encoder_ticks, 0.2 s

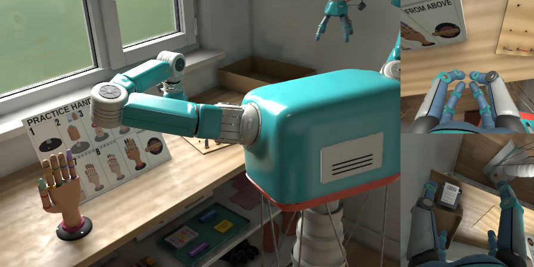R joints 130 78 -93 92 -57 105 131, 438 -324 328, 0 0 -100, 0 100 0, 126, tips 0 -73 123, 72 0 123, 0 72 123, -72 0 123. L joints 76 96 -52 133 -70 93 25, 333 342 154, 0 1 -100, 84 -54 0, 15, tips 0 14 123, 14 0 123, 0 -14 123, -14 0 123. Torso joints 298. Base. Camera -936 692 797, 84 -28 -46, -35 -93 -7
3524,2936,988,3092,1397,3242,3543,126,0,-73,123,72,0,123,0,72,123,-72,0,123,2918,3144,1460,3558,1253,3104,2331,15,0,14,123,14,0,123,0,-14,123,-14,0,123,298,0,0,2048

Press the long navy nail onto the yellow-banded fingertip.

3523,2936,987,3092,1397,3242,3543,126,0,-73,123,72,0,123,0,72,123,-72,0,123,2925,3007,1445,3538,1191,3118,2414,15,0,14,123,14,0,123,0,-14,123,-14,0,123,298,0,0,2048
